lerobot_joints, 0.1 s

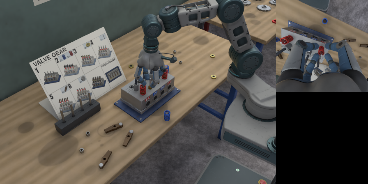R joints 31 -74 21 88 0 71 -15, 500 199 190, 0 0 -100, 52 85 0, 34, tips 0 -27 157, 27 0 158, 0 27 157, -27 0 158. Torso joints 587. Base. Camera -34 1019 996, 44 -60 -67, -81 -58 -1
{"j1.pos": 30.7, "j2.pos": -74.3, "j3.pos": 20.9, "j4.pos": 87.8, "j5.pos": -0.3, "j6.pos": 71.2, "j7.pos": -14.6, "grip.pos": 21, "thumb_x.pos": 0.0, "thumb_y.pos": -26.8, "thumb_z.pos": 156.9, "index_x.pos": 26.9, "index_y.pos": 0.0, "index_z.pos": 158.0, "middle_x.pos": 0.0, "middle_y.pos": 26.5, "middle_z.pos": 157.3, "ring_x.pos": -27.1, "ring_y.pos": 0.0, "ring_z.pos": 157.5, "t1.pos": 586.5, "forward.pos": 0.0, "left.pos": 0.0, "turn_left.pos": 0.0}

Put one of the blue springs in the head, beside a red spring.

{"j1.pos": 33.8, "j2.pos": -82.0, "j3.pos": 16.4, "j4.pos": 98.2, "j5.pos": -0.5, "j6.pos": 65.4, "j7.pos": -9.8, "grip.pos": 22, "thumb_x.pos": 0.0, "thumb_y.pos": -27.3, "thumb_z.pos": 156.9, "index_x.pos": 27.1, "index_y.pos": 0.0, "index_z.pos": 157.9, "middle_x.pos": 0.0, "middle_y.pos": 27.1, "middle_z.pos": 157.2, "ring_x.pos": -26.4, "ring_y.pos": 0.0, "ring_z.pos": 157.5, "t1.pos": 586.5, "forward.pos": 0.0, "left.pos": 0.0, "turn_left.pos": 0.0}
